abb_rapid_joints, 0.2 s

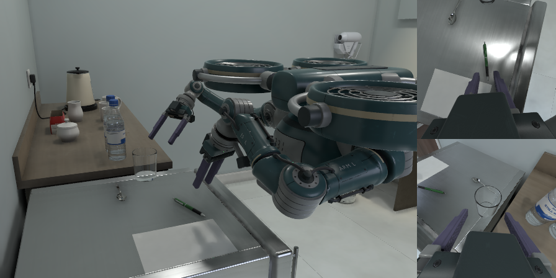R joints -15 67 50 93 101 -84 -40, 345 -414 120, 66 41 -63, 53 -85 0, 80. L joints 79 11 -61 104 76 -92 17, 325 -73 103, 17 -44 -88, -94 -35 0, 30. Torso joints 463. Camera 623 683 473, -36 -88 -30, -93 38 1
T_ROB_R: MoveAbsJ [-14.9,67.0,49.6,93.0,101.5,-84.5,-39.9], vmax, fine, tool0;
T_ROB_R: g_MoveTo 80.0;
T_ROB_L: MoveAbsJ [78.9,11.0,-60.6,103.8,76.1,-91.9,16.9], vmax, fine, tool0;
T_ROB_L: g_MoveTo 29.8;
Set_torso [463.1];

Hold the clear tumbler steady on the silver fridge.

T_ROB_R: MoveAbsJ [-13.6,64.8,40.2,92.6,100.1,-76.4,-42.9], vmax, fine, tool0;
T_ROB_L: MoveAbsJ [75.4,9.8,-64.5,102.3,72.0,-89.2,15.9], vmax, fine, tool0;
